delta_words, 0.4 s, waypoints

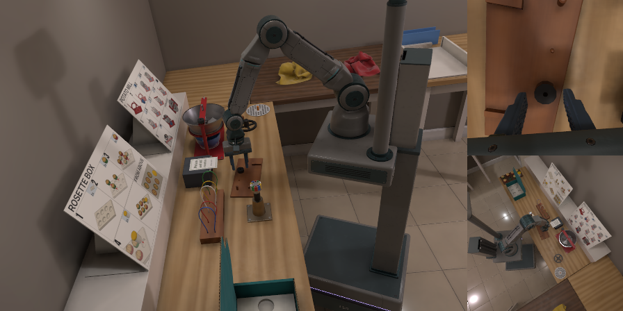R -97 953 1263, 0 100 0, -99 0 -11, 45. Base. Camera 995, -7 58 81, 99 13 0

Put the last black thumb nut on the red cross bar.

R left 1 down 15 cw 2 B500500500
